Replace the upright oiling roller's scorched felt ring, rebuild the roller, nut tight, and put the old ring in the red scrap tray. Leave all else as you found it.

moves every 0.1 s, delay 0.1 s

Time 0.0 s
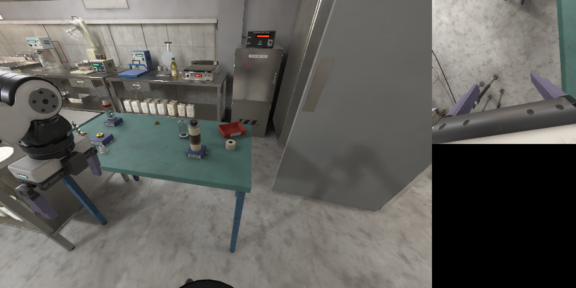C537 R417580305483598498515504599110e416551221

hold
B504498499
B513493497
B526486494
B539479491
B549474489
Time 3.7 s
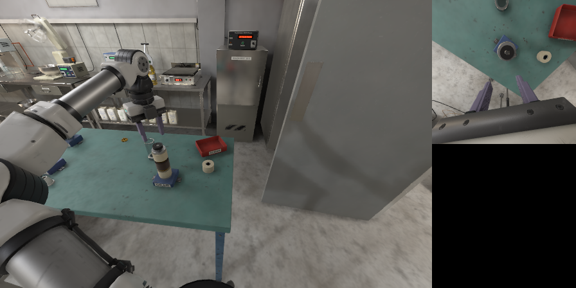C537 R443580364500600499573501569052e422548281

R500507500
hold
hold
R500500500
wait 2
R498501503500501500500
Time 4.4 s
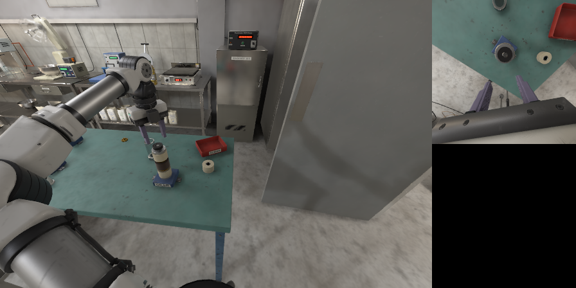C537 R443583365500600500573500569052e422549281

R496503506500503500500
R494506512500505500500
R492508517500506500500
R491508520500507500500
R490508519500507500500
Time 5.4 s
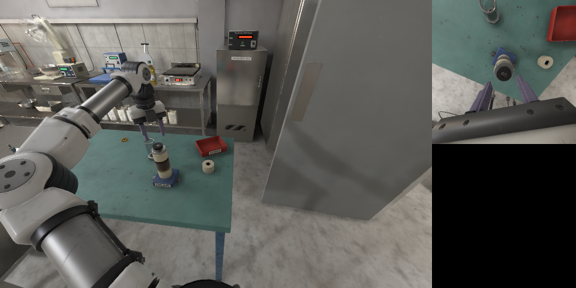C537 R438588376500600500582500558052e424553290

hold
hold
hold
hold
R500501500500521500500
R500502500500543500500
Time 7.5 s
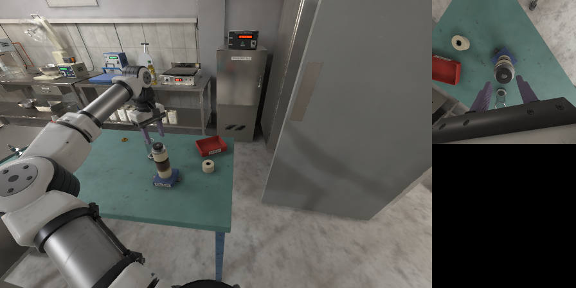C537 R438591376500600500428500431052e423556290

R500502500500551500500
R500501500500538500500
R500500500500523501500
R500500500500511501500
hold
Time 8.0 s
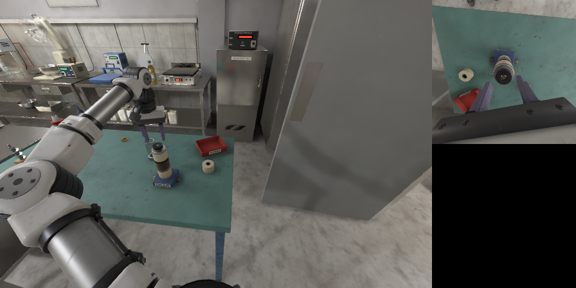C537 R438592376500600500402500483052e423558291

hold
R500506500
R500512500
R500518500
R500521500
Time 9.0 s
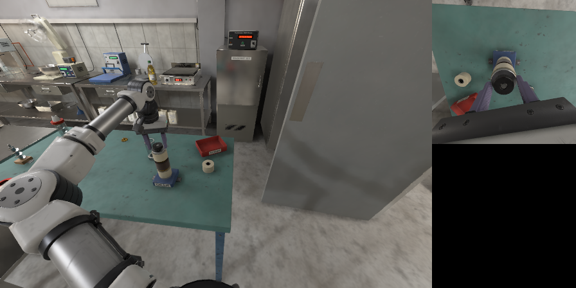C537 R438601376500600500401500483052e421563289

R501500500500500500460
R500500500500500500460
R500500500500500500460
R500500500500500500460
R499500500500500500461
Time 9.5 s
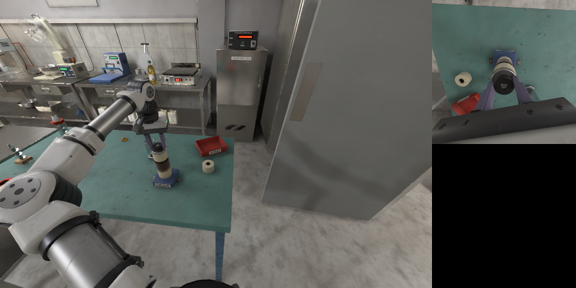C537 R438601376501600501401501483038e421564289

hold
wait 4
R500500500499491500500
R499500500499480500500
R499500500499465500500
R499500500499454500500
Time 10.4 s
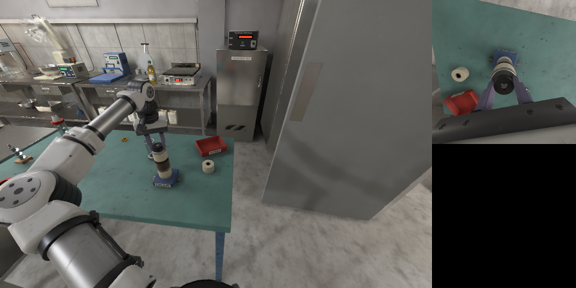C537 R438601376500600501409501458038e421563289

R499500500499447500500
R499500500499446500500
R499500500499445499500
R499500500499445499500
R500500500499445499500
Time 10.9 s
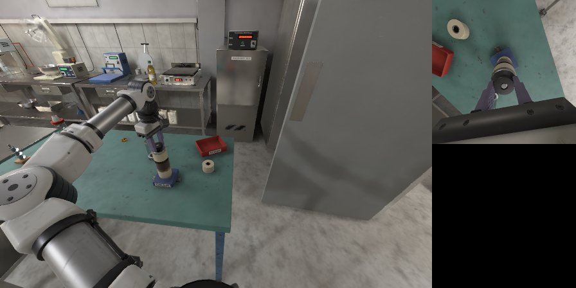C537 R438601376499600501482501402038e421559288

R500500500499446499500
R500500500499446499500
R500500500499446498500
R500500500499446498500
R500500500499446498500
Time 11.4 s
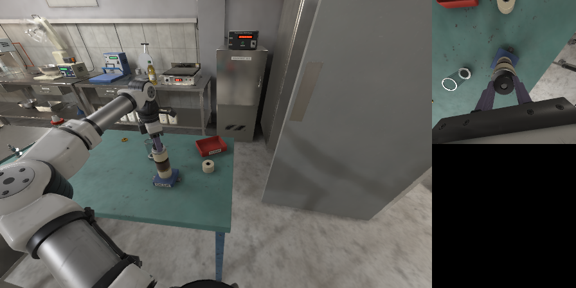C537 R438601376499600501571501429038e422555288

R500500500499446499500
R500500500499446498500
R500500500499446498500
R500500500499445498500
R500500500499446498500e501498499
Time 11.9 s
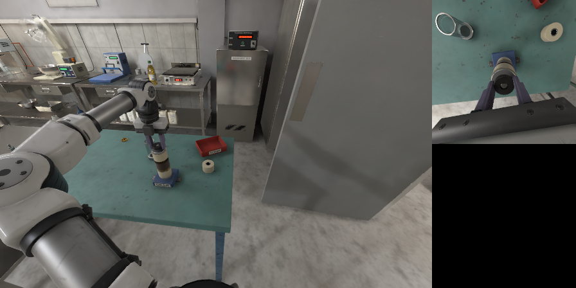C537 R438601376499600500600501508038e424551287

R500500500500446498500e499502500
R500500500500446498500
R500500500500446498500e500499499
R500500500500446498500e498504500
R500500500501446498500
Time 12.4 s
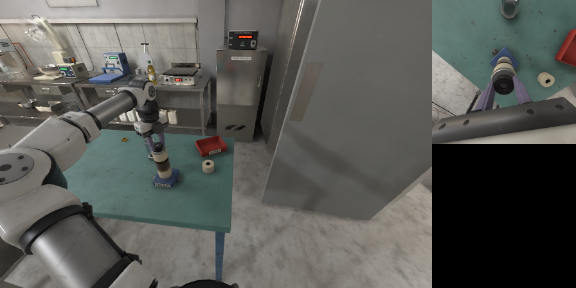C537 R438601376498600500550501587038e425549287

R500500500501446498500e499500498
R500500500501446498500e497505499
R500500500501446499500
R500500500501449499500
R500500500501467499500
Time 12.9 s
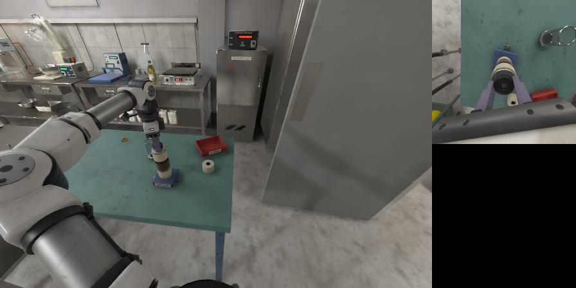C537 R438601376500600499458501591038e425550287

hold
R500500500501498500500
hold
hold
R500500500501502500513
R500500500501504500500
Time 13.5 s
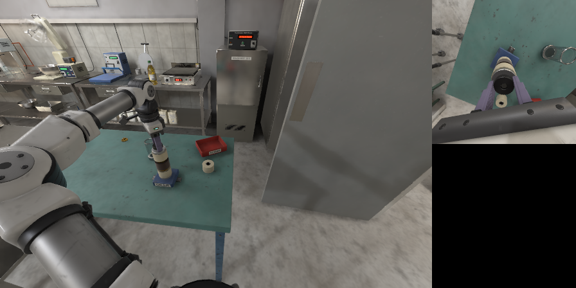C537 R438601376500600499440501580038e425548287

R500500500501504500500
hold
hold
R500500500501504500500
R500500500501522500500
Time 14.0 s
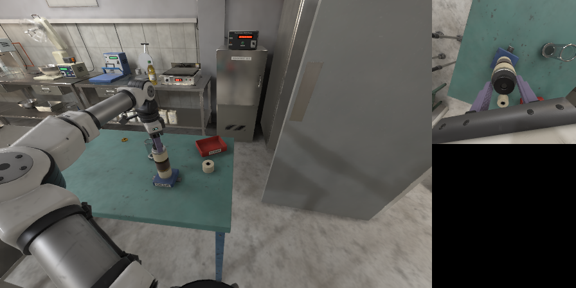C537 R438601376500600500444500583051e425548287

R500500500500542500500
R500500500500552500500
R500501501500554500500
R500500500501555500500
R500500500501555500500
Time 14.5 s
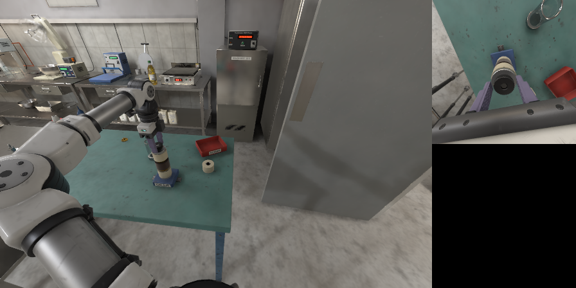C537 R438601376500600500519500598051e424552287

R500500500500555500500
R500500500500555500500
R500500500501555500500
R500500500501555500500
R500500500501555500500
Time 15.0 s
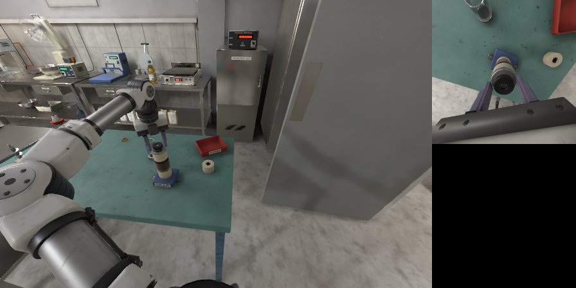C537 R438601376500600500592500539051e422557288

R500500500500555500500
R499500500500555501500
R500500500501555501500
R501500500501555500500
R500500500500555500500
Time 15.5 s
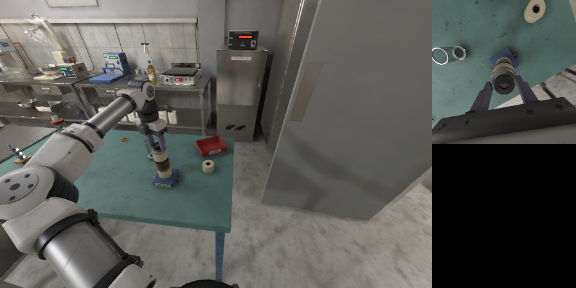C537 R438601376500600501583500445051e421560289

R500500500500555500500e501499501
R500500500500555500500
R500500500501555500500
R500500500501555500500
R500501500500555500500
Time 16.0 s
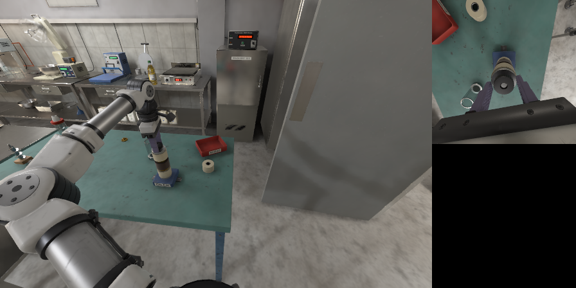C537 R438601376500600500500500400051e421562289

R500500500500555501500e501499502
R500500500501555501500e501490498
R500499500501555500460
R500500500500555500460
R500500500500551500460
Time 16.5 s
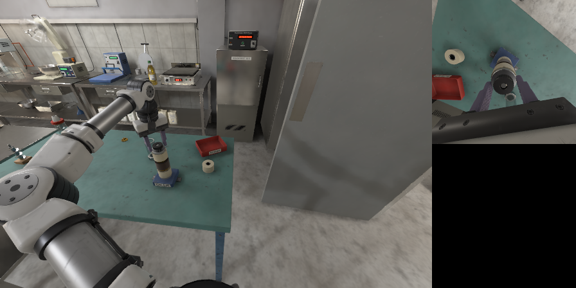C537 R438601376500600500417501444051e421561289

R500500500500533500460
R500500500500513500490
R500500500500502500490
R500500500500498500490
R499500500500491500500
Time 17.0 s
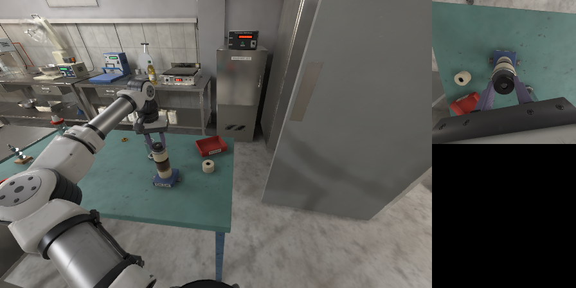C537 R438601376500600500402500480039e421563290

R499500500500481500500
R500500500500464500500
R500500500500450500500
R500500500499444500500
R500500500499442500500
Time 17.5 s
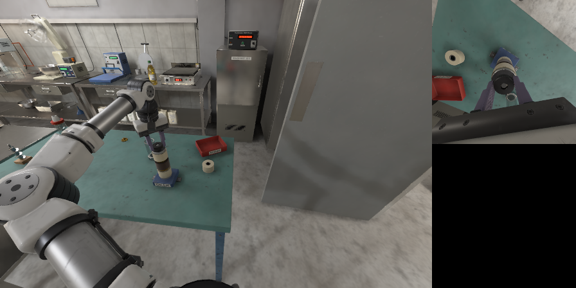C537 R438601376500600500436500423039e421560289

R500500500499442500500
R500500500499442499500
R500500500499442499500
R500500500499441499500
R500500500499441499500
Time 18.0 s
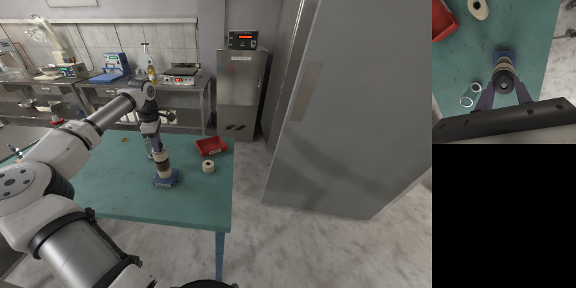C537 R438601376499600501524501403039e422557288

R500500500499442499500
R500500500499442498500
R500500500499442498500
R500500500499442498500
R500500500500441498500
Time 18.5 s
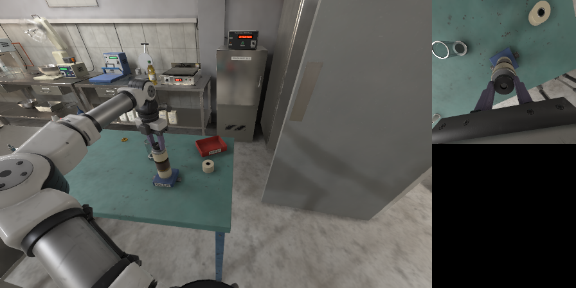C537 R438601376499600500596501471039e423552287

R500500500500441498500e500499500
R500500500500442498500
R500500500500442498500e500499499
R500500500500442498500e498504499
R500500500501442498500
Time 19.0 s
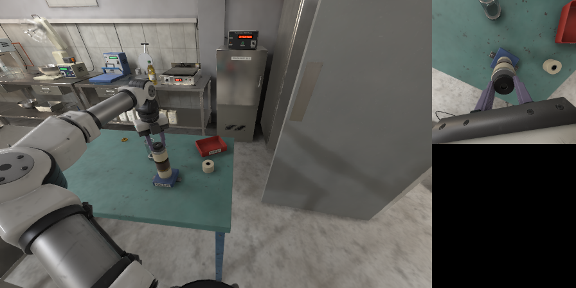C537 R438601376499600499573501568039e425549287

R500500500501442498500e499499498
R500500500501441498500e497504499
R500500500501441499500
R500500500501442499500e499499498
R500500500501446499500e497505499
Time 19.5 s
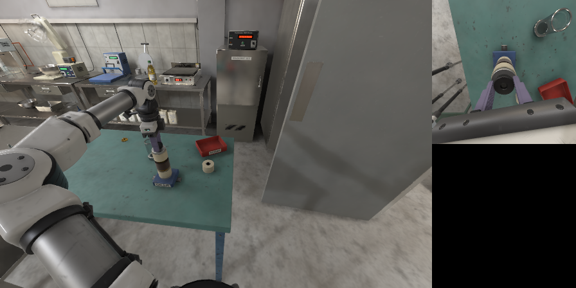C537 R438601376500600499478501598039e425549287

R500500500501465500500
R500500500501486500500
hold
hold
R500500500501502500512
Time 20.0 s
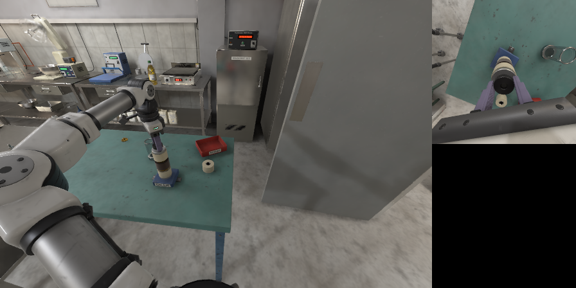C537 R438601376500600499440501580039e424550287

R500500500501504500500
R500500500501504500500
hold
hold
R500500500500504500500
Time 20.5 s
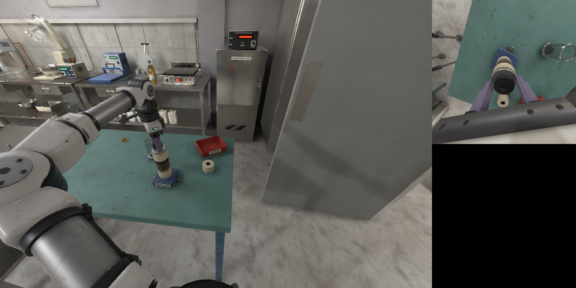C537 R438601376500600500444500583051e424550287

R500500500500522500500
R500500500500542500500
R500500500501552500500
R500500500501554500500
R500500500500555500500
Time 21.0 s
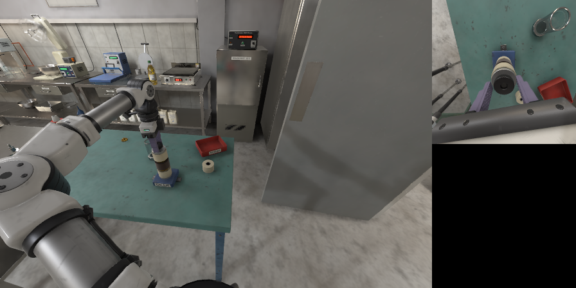C537 R438601376500600500499500600051e423553287

R500500500500555500500
R500501500501555500500
R500500500501555500500
R499500500501555501500
R500500501500555500500
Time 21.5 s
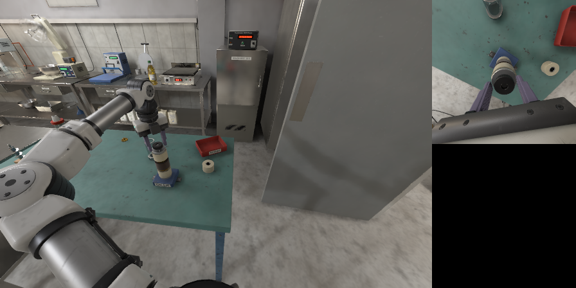C537 R438601376501600500583499556051e422557288

R500500500500555500500
R500500500501555500500
R500500500501555500500
R500500500500555501500
R501500500500555500500e500502500
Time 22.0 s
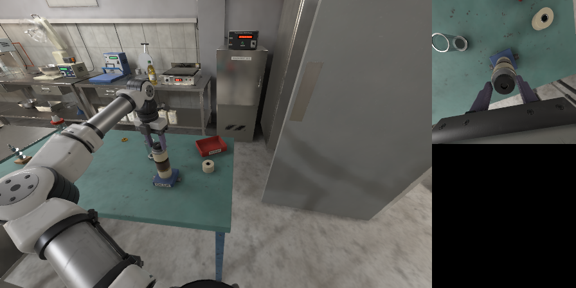C537 R438601376500600500593500462051e421561289

R501500500501555500500e500496499
R499500500501555500500
R500500500500555500500
R500501500500555500500
R500500500501555500500
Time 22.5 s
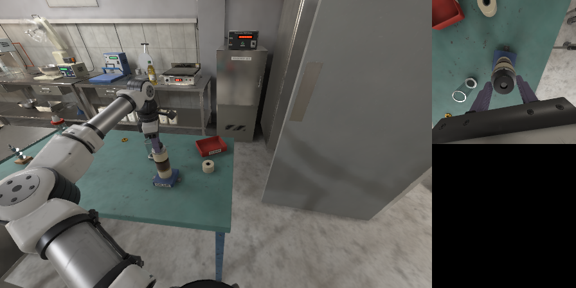C537 R438601376501600500510500401051e421562289

R500500500501555500500e501493498
R500500500500555501500
R500499500500555501500
R500500500500555500460
R500500500501555500460
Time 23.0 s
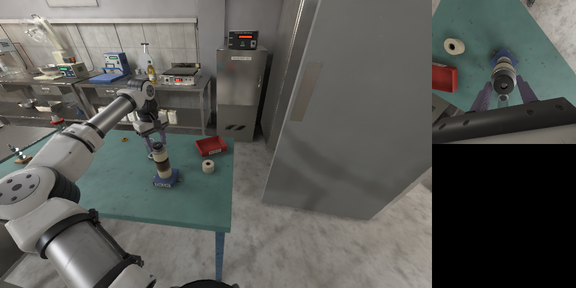C537 R438600376500600500423500436051e421562289

R500500500501551500460
R500500500500533500460
R499500500500513500490
R500500500500502500490
R499500500500498500490
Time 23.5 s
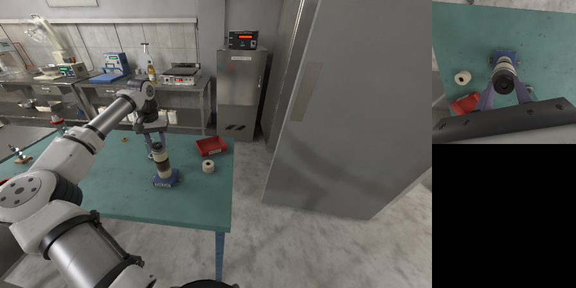C537 R438601376500600500402501480039e421563290

R500500500500491500500
R499500500500481500500
R500500500500464500500
R499500500499450500500
R500500500499443500500
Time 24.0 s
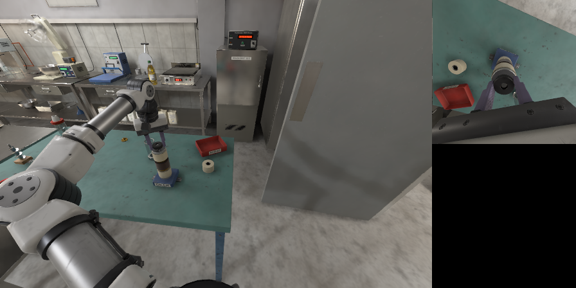C537 R438601376500600501416500446039e421562289

R499500500499442500500
R500500500499442499500
R500500500499442499500
R500500500499442499500
R500500500499441499500
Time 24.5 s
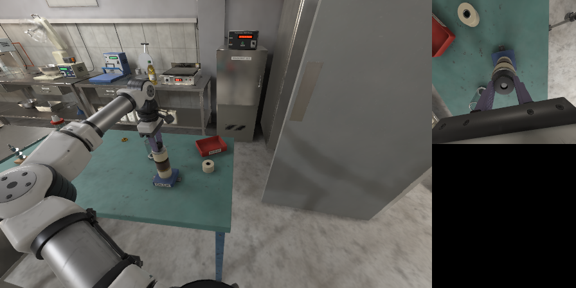C537 R438600376499600501513501401039e422558288

R500500500499441499500
R500500500499442498500
R500500500499442498500
R500500500499442498500
R500500500500442498500
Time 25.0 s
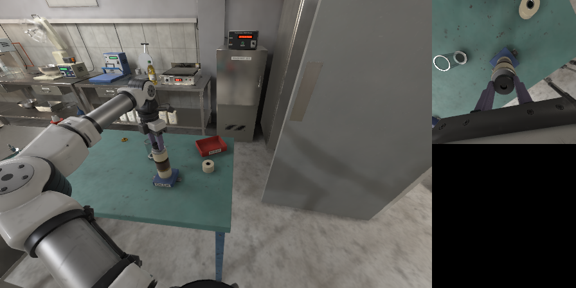C537 R438600376499600500588501452039e423554288

R500500500500442498500
R500500500500441498500
R500500500500441498500e501497499
R500500500500442498500e499502499
R500500500501442498500
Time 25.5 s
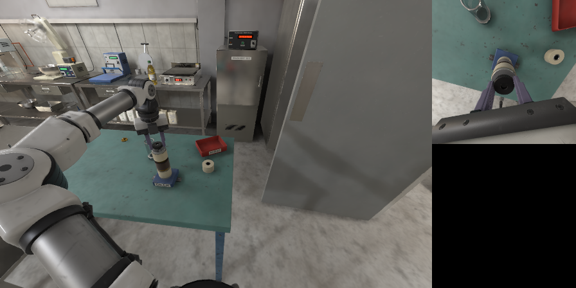C537 R438600376499600499585502552039e425549287

R500499500501442498500e498501498
R500499500501442498500e497504499
R500498500501442499500
R500498500501441499500e499499498
R500497500501441499500e498502499
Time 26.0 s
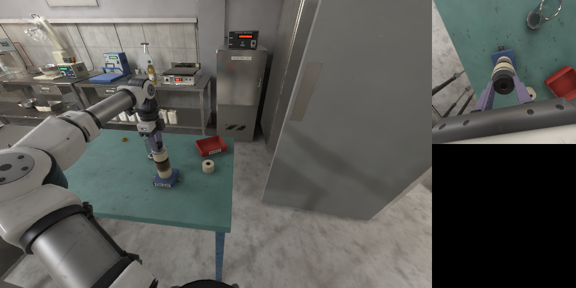C537 R438600376500600499499501600039e425549287

R500497500501446500500
R500497500501465500500
hold
hold
R500497500501500500500
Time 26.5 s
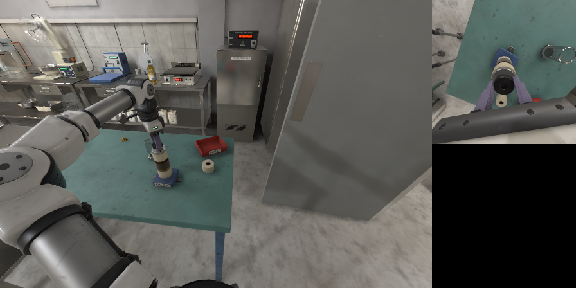C537 R438600376500600500441500580039e425548287

R500497500501500500512
R500498500500502500500
R500499500501504500500
R500500500501504500500
hold
hold
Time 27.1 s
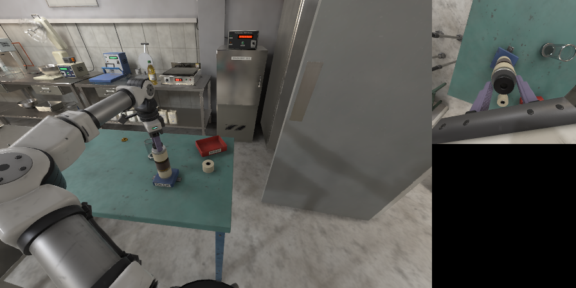C537 R438600376500600500444500583051e425549287

R500500500500504500500
R500500500500522500500
R500500500500541500500
R500501500500552500500
R500501500501555500500
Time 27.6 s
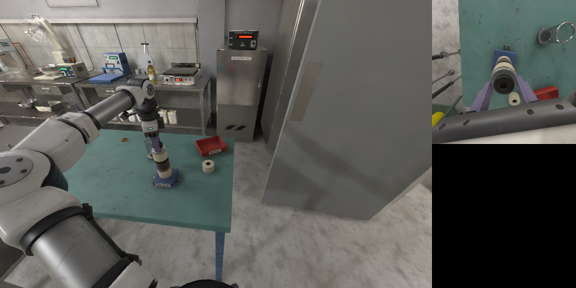C537 R438600376500600500489500599051e424551287

R500500500501555500500
R499500500501555500500
R500500500500555500500
R500500500500555501500
R500500500501555501500
